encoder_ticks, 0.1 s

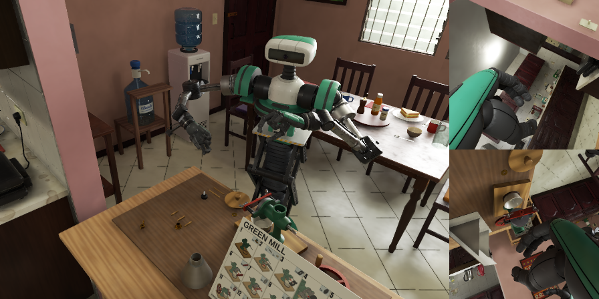R joints 42 74 -41 107 131 -51 172, 507 -196 317, 75 66 -2, -49 54 -68, 22, tips 15 28 124, 24 65 125, 7 65 125, -10 41 66, -21 40 60. L joints 53 48 -28 111 91 -40 -40, 539 85 484, 67 -47 -57, -8 72 -69, 29, tips 15 -25 124, 24 -69 125, 6 -69 125, -10 -40 66, -21 -39 60. Torso joints 348. Base. Camera 1504 397 1026, -77 -37 -52, -46 89 4
2521,2886,1585,3269,3537,1472,4008,22,15,28,124,24,65,125,7,65,125,-10,41,66,-21,40,60,2654,2593,1731,3309,3079,1593,1593,29,15,-25,124,24,-69,125,6,-69,125,-10,-40,66,-21,-39,60,348,0,0,2048

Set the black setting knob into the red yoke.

2523,2884,1584,3268,3534,1472,4010,22,15,28,124,24,65,125,7,65,126,-10,41,65,-21,40,60,2653,2592,1732,3307,3082,1593,1589,29,15,-25,124,24,-69,125,6,-69,125,-10,-40,66,-21,-39,60,348,4,16,1995
